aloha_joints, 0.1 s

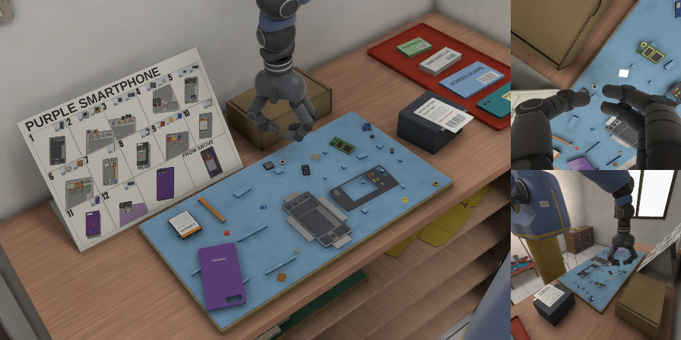R joints 110 21 -127 99 -59 13 -44, 787 -92 101, 0 -1 -100, -88 -48 0, 16, tips 0 -20 158, 15 19 160, -15 19 160. Torso joints 704. Camera -45 645 1034, 58 -45 -68, -67 -74 -8
[1.913, 0.370, -2.208, 1.722, -1.032, 0.235, -0.762, 0.11, 0.000, -0.020, 0.158, 0.015, 0.019, 0.160, -0.015, 0.019, 0.160, 0.704]

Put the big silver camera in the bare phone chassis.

[1.843, 0.377, -2.183, 1.699, -1.038, 0.175, -0.872, 0.10, 0.000, -0.020, 0.158, 0.015, 0.018, 0.159, -0.015, 0.018, 0.159, 0.704]
